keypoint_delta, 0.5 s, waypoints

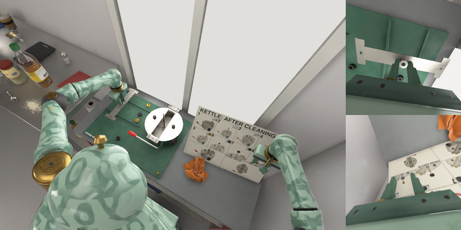R 412 790 238, 2 100 1, -87 1 49, 38. L -287 877 638, 0 100 0, 49 0 87, 22. Base. Camera 966, 2 85 53, 100 -2 0

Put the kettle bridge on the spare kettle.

R500500500 L635388421491499482512500519 B500500500
